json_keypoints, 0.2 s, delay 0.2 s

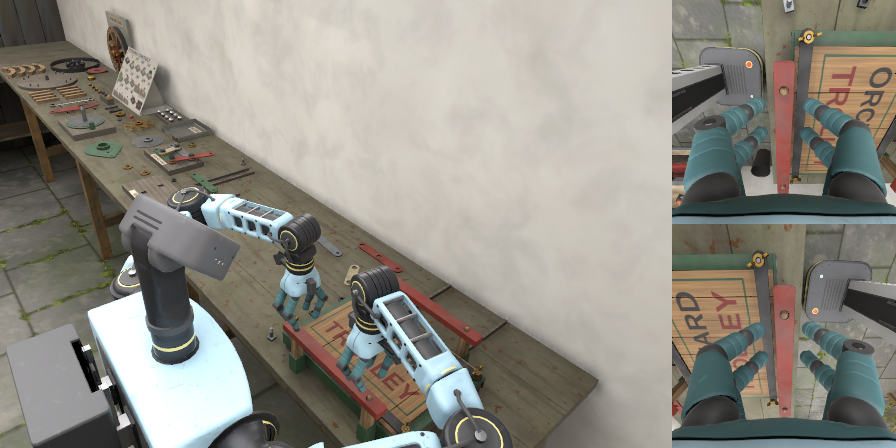R 391 -63 1015, 0 1 -100, -100 -5 0, 37, tips 18 -27 131, 19 27 131, -19 27 131, -19 -26 130. L 379 155 1016, 1 0 -100, 100 5 1, 38, tips 18 28 131, 19 -27 131, -19 -27 131, -19 27 131. Base. Camera -95 -564 1797, 52 67 -53, 80 -60 3
{"right": {"points": [390.6, -63.6, 1135.3, 419.4, -61.2, 1015.3, 362.3, -63.9, 1015.2], "thumb": [18.2, -26.6, 130.7], "index": [18.6, 26.7, 130.9], "middle": [-18.6, 26.7, 130.8], "ring": [-18.6, -26.5, 130.5]}, "left": {"points": [378.3, 155.0, 1135.8, 408.5, 156.6, 1016.1, 350.2, 153.9, 1015.5], "thumb": [18.2, 27.5, 131.5], "index": [18.6, -27.0, 131.2], "middle": [-18.6, -26.9, 131.1], "ring": [-18.6, 27.3, 130.9]}, "base": [0.0, 0.0, 0.000]}

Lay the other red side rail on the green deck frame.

{"right": {"points": [391.9, -89.1, 1174.5, 420.5, -86.9, 1054.5, 363.1, -89.7, 1054.5], "thumb": [18.2, -26.7, 130.7], "index": [18.6, 26.6, 130.8], "middle": [-18.6, 26.9, 130.8], "ring": [-18.6, -26.7, 130.5]}, "left": {"points": [376.8, 180.1, 1174.5, 406.7, 182.0, 1054.7, 348.4, 179.3, 1054.3], "thumb": [18.2, 28.0, 131.5], "index": [18.6, -27.1, 131.1], "middle": [-18.6, -27.0, 131.0], "ring": [-18.6, 28.3, 130.9]}, "base": [0.0, -0.1, 0.000]}
